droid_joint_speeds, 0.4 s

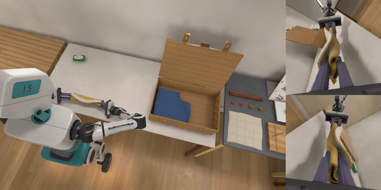R joints 67 61 -126 104 37 38 140, 370 -100 73, 27 94 -19, 63 -2 78, 18. L joints 71 55 -130 101 38 40 140, 377 80 73, 21 -96 -19, -62 2 -79, 18. Torso joints 386. Base. Camera -125 -568 1412, 43 7 -90, 21 -98 3

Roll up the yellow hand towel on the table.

[0.14, -0.09, -0.18, -0.03, -0.01, -0.10, 0.52, 0.87, 0.13, -0.11, -0.20, -0.04, 0.03, -0.07, 0.51, 0.87, -0.001, 0.000, 0.000, 0.000]
